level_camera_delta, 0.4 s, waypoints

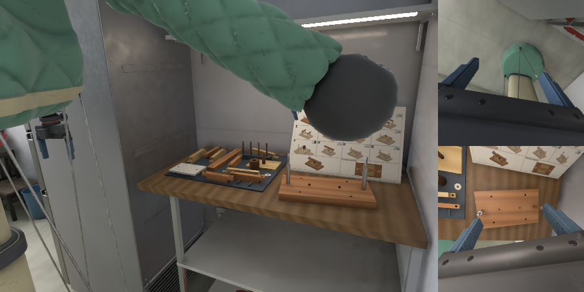R 309 169 924, 29 93 24, 95 -26 -14, 110. L -621 300 989, 0 100 0, 96 0 -26, 110. Base. Camera 1265, -2 28 96, 100 5 0

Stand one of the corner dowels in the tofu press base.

R424577620493469520500 L500500500500500500500 B500500500
